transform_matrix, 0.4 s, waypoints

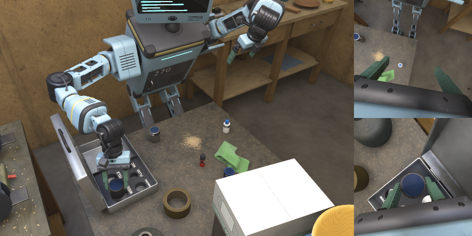R 587 -498 87, 32 -17 -93, -43 -90 1, 57. L 464 133 363, -42 -1 -91, -1 100 -1, 110. Base. Camera 1238 -627 930, -66 39 -65, 51 86 0
right matrix: 0.844 -0.427 0.324 0.587 -0.394 -0.904 -0.166 -0.498 0.363 0.013 -0.932 0.087; gripper: 0.057
left matrix: -0.907 -0.013 -0.421 0.464 -0.010 1.000 -0.011 0.133 0.421 -0.005 -0.907 0.363; gripper: 0.110
base: 0.000 0.000 0.000

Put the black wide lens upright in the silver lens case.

right matrix: 0.845 -0.426 0.324 0.588 -0.393 -0.904 -0.166 -0.495 0.364 0.012 -0.931 0.085; gripper: 0.052
left matrix: -0.907 -0.013 -0.421 0.464 -0.009 1.000 -0.011 0.133 0.421 -0.006 -0.907 0.363
